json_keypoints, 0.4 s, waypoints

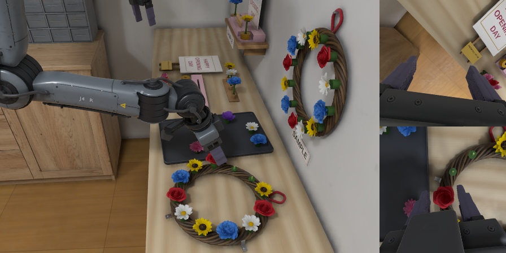R 393 -350 71, 40 -4 -92, -10 -99 0, 53. L 445 405 176, 14 -7 -99, 27 -96 11, 94. Base. Camera 74 -872 644, 33 71 -62, 91 -41 0
{"right": {"points": [344.5, -344.7, 180.4, 396.4, -313.6, 70.5, 388.8, -386.2, 70.6]}, "left": {"points": [428.3, 413.3, 294.5, 460.2, 350.1, 182.1, 429.0, 459.1, 169.8]}, "base": [0.0, 0.0, 0.000]}

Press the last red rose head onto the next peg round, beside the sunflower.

{"right": {"points": [346.7, -344.5, 190.0, 396.3, -333.2, 80.1, 392.9, -366.0, 80.1]}, "left": {"points": [428.6, 413.3, 294.4, 460.6, 350.1, 182.0, 429.3, 459.0, 169.7]}, "base": [0.0, -0.1, 0.000]}
